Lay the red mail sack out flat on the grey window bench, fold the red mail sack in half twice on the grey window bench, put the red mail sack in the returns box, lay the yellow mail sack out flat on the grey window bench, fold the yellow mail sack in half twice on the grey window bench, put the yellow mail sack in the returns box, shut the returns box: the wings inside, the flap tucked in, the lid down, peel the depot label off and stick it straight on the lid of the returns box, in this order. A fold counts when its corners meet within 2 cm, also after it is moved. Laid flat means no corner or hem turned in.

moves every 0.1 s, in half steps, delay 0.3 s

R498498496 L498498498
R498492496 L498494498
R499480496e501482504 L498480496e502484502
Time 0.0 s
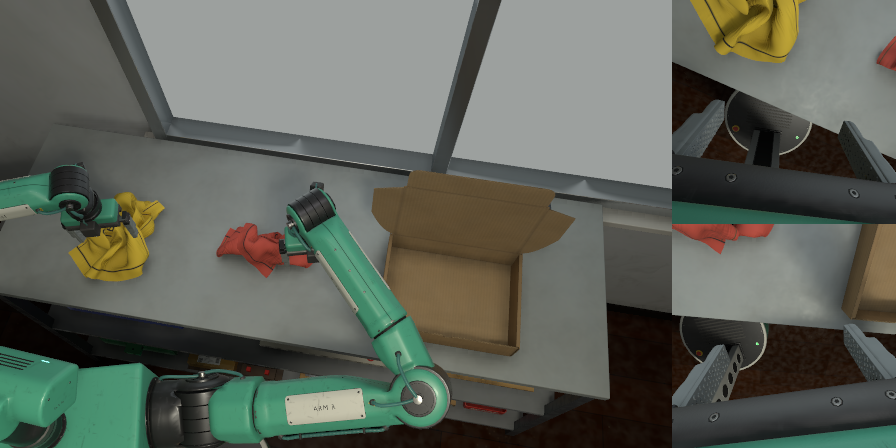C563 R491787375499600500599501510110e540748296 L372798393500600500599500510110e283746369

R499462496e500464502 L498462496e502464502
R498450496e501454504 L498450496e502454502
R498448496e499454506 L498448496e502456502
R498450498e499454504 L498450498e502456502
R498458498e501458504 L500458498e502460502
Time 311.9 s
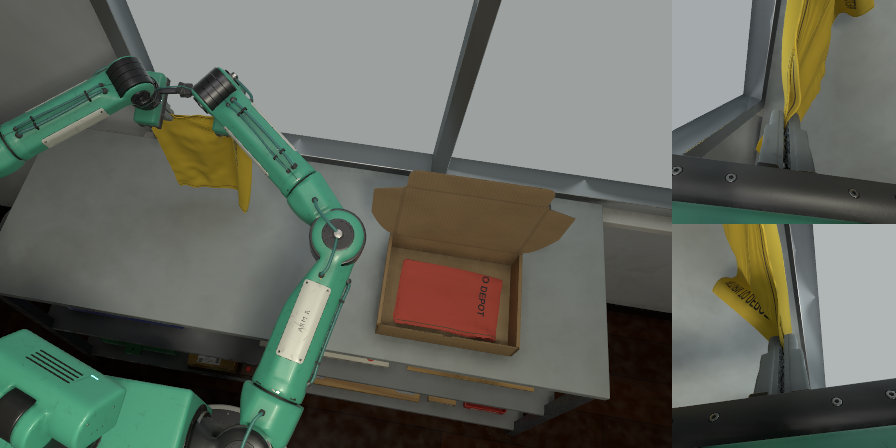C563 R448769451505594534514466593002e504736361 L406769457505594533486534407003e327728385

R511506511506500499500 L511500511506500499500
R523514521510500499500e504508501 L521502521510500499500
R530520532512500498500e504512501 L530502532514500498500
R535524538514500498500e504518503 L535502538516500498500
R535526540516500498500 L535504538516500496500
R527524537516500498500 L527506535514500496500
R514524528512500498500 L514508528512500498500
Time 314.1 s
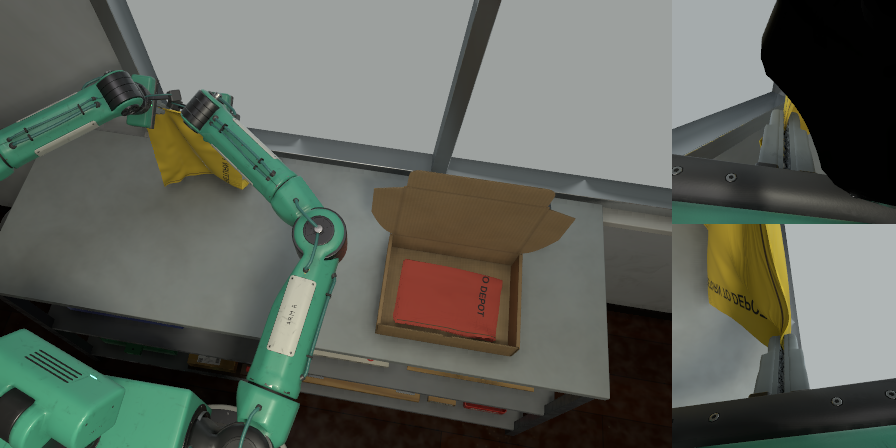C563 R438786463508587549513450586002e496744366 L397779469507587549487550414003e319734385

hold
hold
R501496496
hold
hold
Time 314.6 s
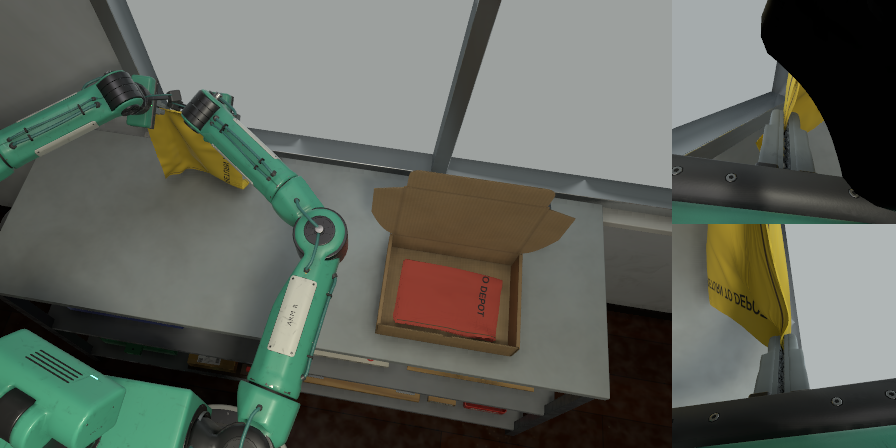C563 R438786463507587549513450586002e496744366 L397778469507587549487550414003e319734385

hold
hold
hold
hold
hold
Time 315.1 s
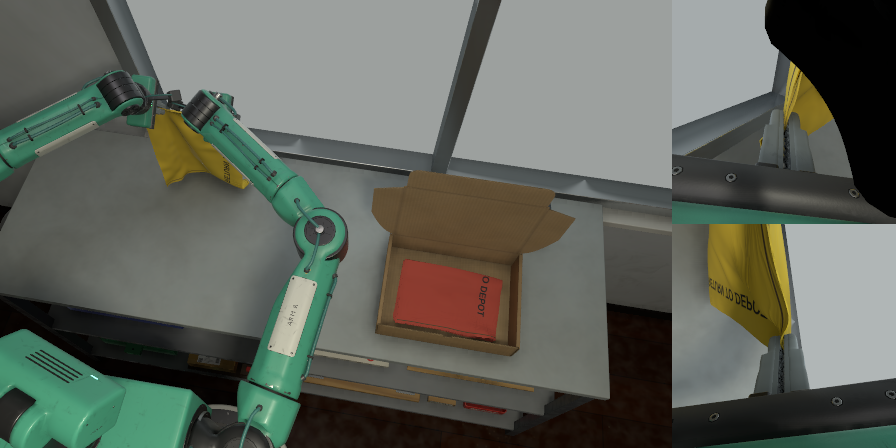C563 R438786463507587549513450586002e497744366 L397778469507587549487550414003e319734385

hold
hold
hold
hold
hold
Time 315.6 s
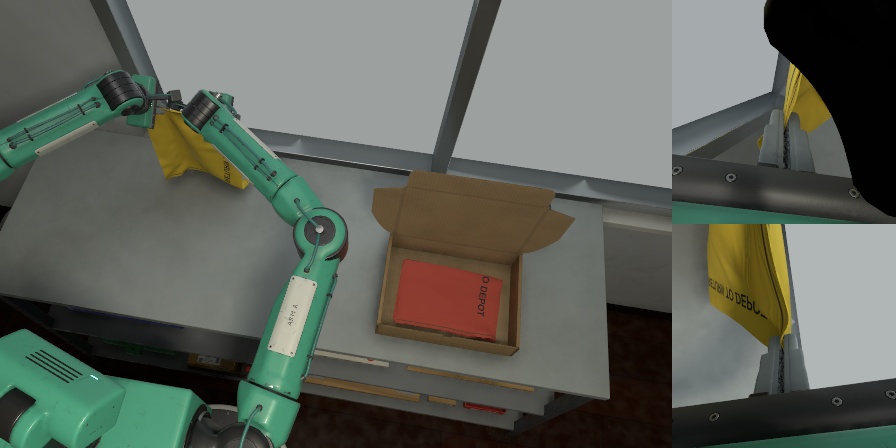C563 R438786463507587549513450586002e497744366 L397778469507587549487550414003e319734385

hold
hold
hold
hold
hold
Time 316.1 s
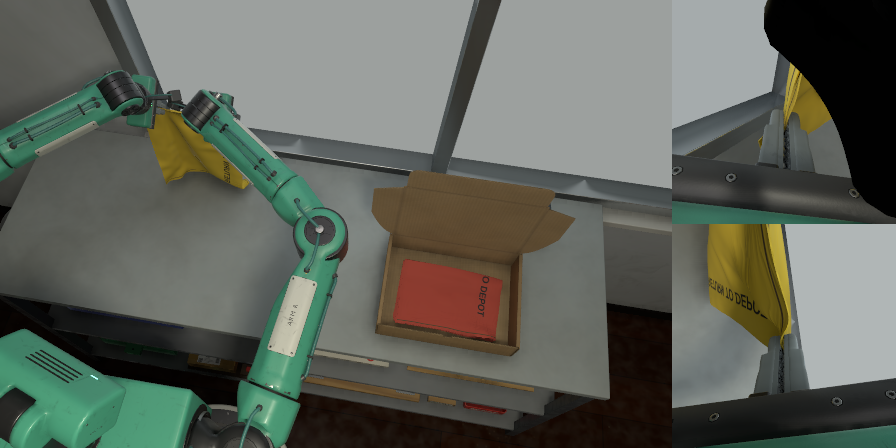C563 R438786463507587549513450586002e497744366 L397778469507587549487550414003e319734385

R505496489 L505502489
R510494481500500500500 L508506481
R518492467498500500500 L514510468498500500500
R523492457 L523514457496500499500
R528496448498500500500 L528516448
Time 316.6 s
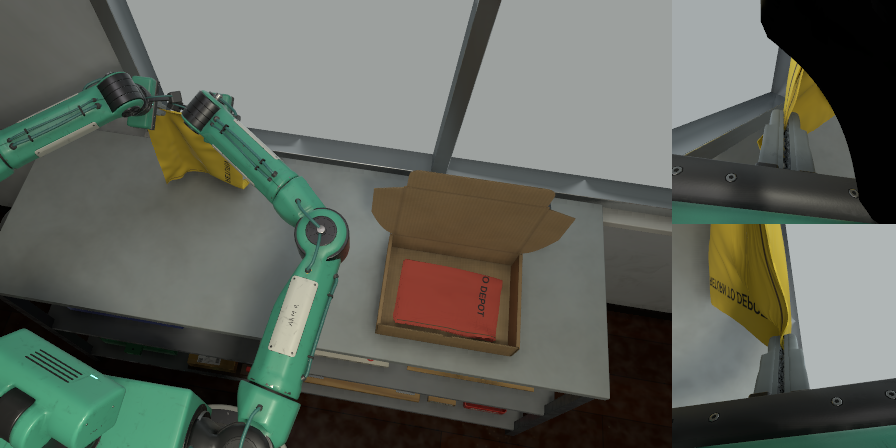C563 R439786462508587549513450586002e499743365 L397779468507587550487550414003e318734385

R529500444496500501500 L529516442498500500500
R528504440 L526516440e506496501
R526510438498500500500 L524518438498500500500e504494499
R518518435498500500500 L518522435498500500500
R508524434e536504479 L508526434498500500500
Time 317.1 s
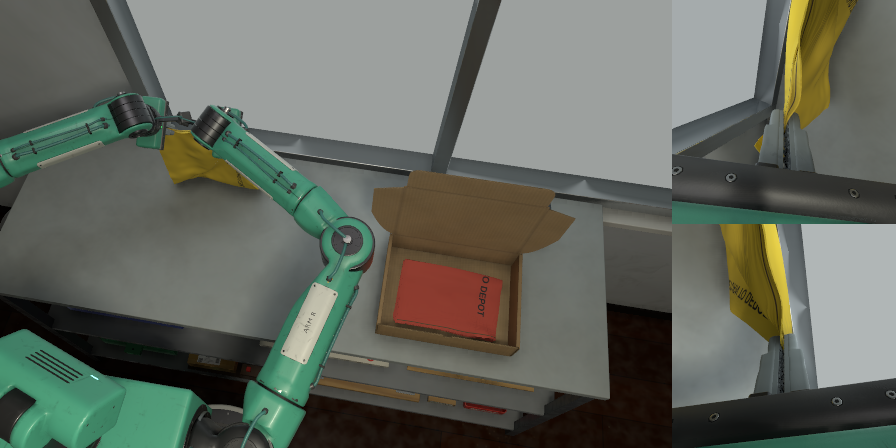C563 R446785448507588547513452587002e512743359 L404784454507588548487548413003e317734385

R500530437 L500530437
R496530442 L496530442
R496526454 L498524454
R498514470 L498516470
R498506484 L498508484
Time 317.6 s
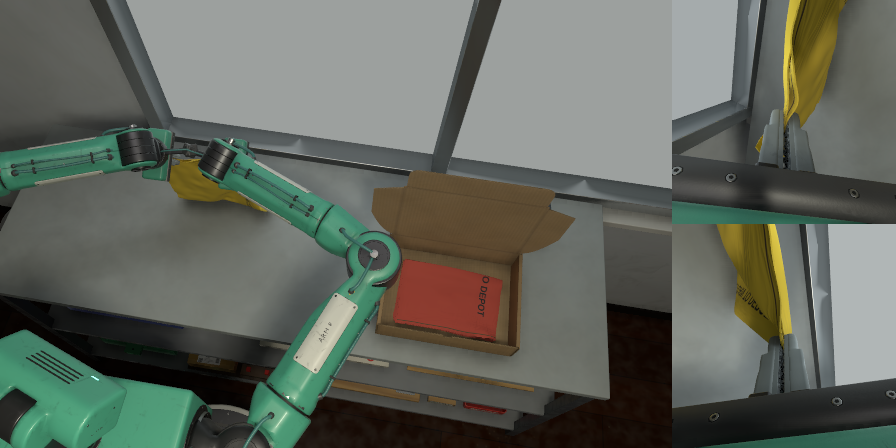C563 R449793431507588547513453587002e522745353 L406792438507588547487547413003e314735384

hold
hold
R500498498
hold
hold
hold
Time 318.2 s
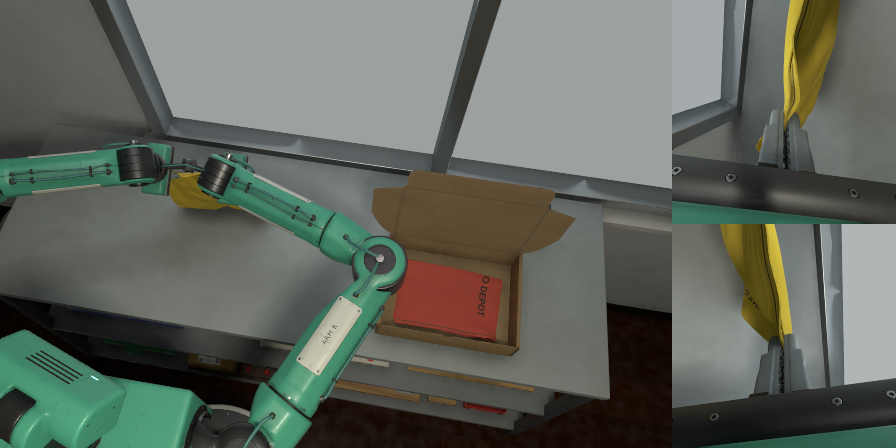C563 R448795428507588547513453587002e524746352 L406794434507588546487547413003e313736384

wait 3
R498508488 L498508488
R497520476 L497520476
R495538458 L495538458
R491552445 L491552445502500500500e488516500
R490560437 L490560437
R489564431502500500500 L489564431502500502500
R489566431e509532495 L489566431
